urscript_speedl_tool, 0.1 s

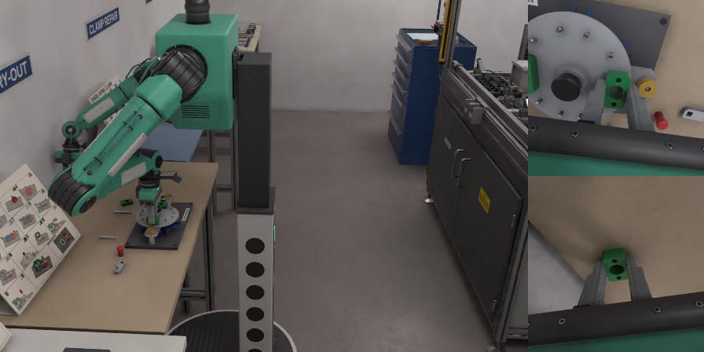R -770 991 2018, -7 94 -34, 98 0 -20, 25. L -361 923 1616, 0 100 0, -7 0 -100, 25. Base. Camera 1009, 0 43 90, 100 -1 0

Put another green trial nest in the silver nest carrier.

speedl(in_tool([0.000, 0.000, 0.000, 0.00, 0.00, 0.00]), a=5) # right
rq_move(255) # right
speedl(in_tool([0.000, 0.000, 0.020, 0.00, 0.00, 0.00]), a=5) # left
rq_move(254) # left
set_base([0.000, 0.000, 0.00])
